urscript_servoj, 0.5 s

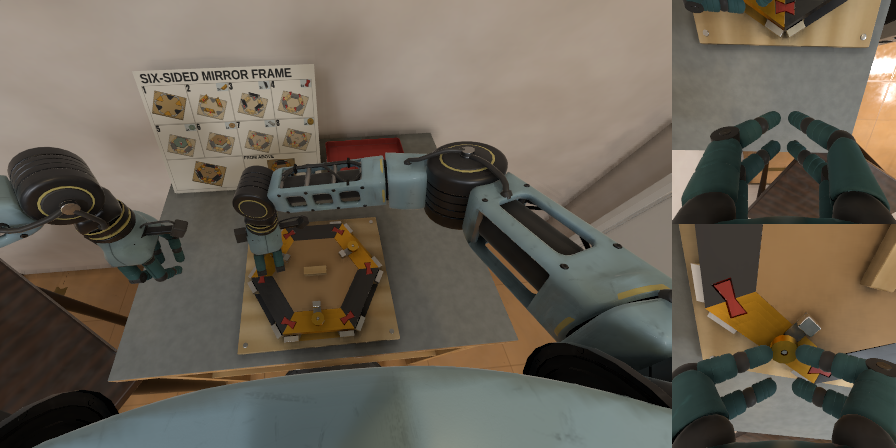R joints 76 -3 -99 78 81 -71 -112, 390 132 37, -4 15 -99, -97 -24 0, 19, tips 18 -17 108, 19 18 108, -19 15 108, -19 -15 108. L joints 117 83 -124 135 -93 83 -128, 340 290 140, 0 0 -100, -100 -1 0, 7, tips 19 12 131, 19 -11 131, -19 -12 131, -19 11 131. Torso joints 752. Base. Head -5 58. Camera 121 -4 588, 53 -5 -85, -9 -100 0
servoj([1.3212, -0.0513, -1.7288, 1.3571, 1.4088, -1.2374, -1.9494]) # right
rq_move(213) # right
set_thumb([0.018, -0.017, 0.108]) # right
set_index([0.019, 0.018, 0.108]) # right
set_middle([-0.019, 0.015, 0.108]) # right
set_ring([-0.019, -0.015, 0.108]) # right
servoj([2.0438, 1.4569, -2.1662, 2.3601, -1.6254, 1.4423, -2.2376]) # left
rq_move(239) # left
set_thumb([0.019, 0.012, 0.131]) # left
set_index([0.019, -0.011, 0.131]) # left
set_middle([-0.019, -0.012, 0.131]) # left
set_ring([-0.019, 0.011, 0.131]) # left
set_torso([0.752])
set_base([0.000, 0.000, 0.0000])
set_head([-0.0882, 1.0118])

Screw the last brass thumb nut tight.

servoj([1.3007, -0.0540, -1.7239, 1.3894, 1.2116, -1.2851, -0.7502]) # right
rq_move(247) # right
set_thumb([0.018, -0.016, 0.108]) # right
set_index([0.019, 0.014, 0.106]) # right
set_middle([-0.019, 0.014, 0.106]) # right
set_ring([-0.019, -0.014, 0.107]) # right
servoj([2.0417, 1.4536, -2.1674, 2.3575, -1.6261, 1.4394, -2.2370]) # left
rq_move(238) # left
set_index([0.019, -0.012, 0.131]) # left
set_ring([-0.019, 0.012, 0.131]) # left
set_base([0.000, 0.000, -0.0002])
